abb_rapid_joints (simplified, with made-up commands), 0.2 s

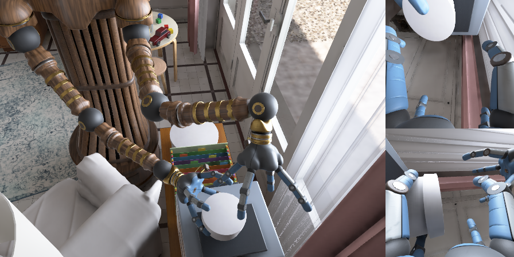R joints -41 51 -10 42 33 13 19, 856 503 529, 72 65 23, 35 -63 69, 177, tips 0 -108 179, 88 0 183, 0 88 183, -108 3 178. L joints 4 84 54 66 -32 -100 -92, 923 599 674, 60 -7 -80, -56 67 -49, 195, tips 0 110 179, 144 0 160, 0 -110 178, -145 0 158. Torso joints 139. Camera 1308 334 1492, -64 10 -76, 13 99 2
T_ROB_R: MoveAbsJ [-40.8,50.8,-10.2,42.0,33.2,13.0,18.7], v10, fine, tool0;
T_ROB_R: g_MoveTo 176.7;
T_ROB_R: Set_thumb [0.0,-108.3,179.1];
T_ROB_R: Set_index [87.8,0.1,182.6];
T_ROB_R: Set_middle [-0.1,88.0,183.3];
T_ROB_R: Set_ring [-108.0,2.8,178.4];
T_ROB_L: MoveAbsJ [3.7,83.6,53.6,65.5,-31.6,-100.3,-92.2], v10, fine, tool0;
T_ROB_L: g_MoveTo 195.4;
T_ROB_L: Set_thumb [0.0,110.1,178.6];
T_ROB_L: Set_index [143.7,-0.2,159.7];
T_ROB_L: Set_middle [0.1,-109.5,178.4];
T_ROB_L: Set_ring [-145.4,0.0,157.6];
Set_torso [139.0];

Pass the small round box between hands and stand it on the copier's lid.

T_ROB_R: MoveAbsJ [-41.3,50.7,-8.6,43.2,32.1,11.8,18.6], v150, fine, tool0;
T_ROB_R: g_MoveTo 161.6;
T_ROB_R: Set_thumb [2.0,-98.0,181.9];
T_ROB_R: Set_index [87.9,0.0,182.5];
T_ROB_R: Set_middle [0.0,87.9,183.4];
T_ROB_R: Set_ring [-92.3,-6.3,182.8];
T_ROB_L: MoveAbsJ [3.9,84.2,53.3,65.0,-31.7,-100.5,-91.8], v150, fine, tool0;
T_ROB_L: Set_thumb [0.0,109.3,178.6];
T_ROB_L: Set_index [146.7,-0.2,156.8];
T_ROB_L: Set_middle [0.1,-109.4,178.5];
T_ROB_L: Set_ring [-145.4,0.0,157.5];
Set_torso [115.3];
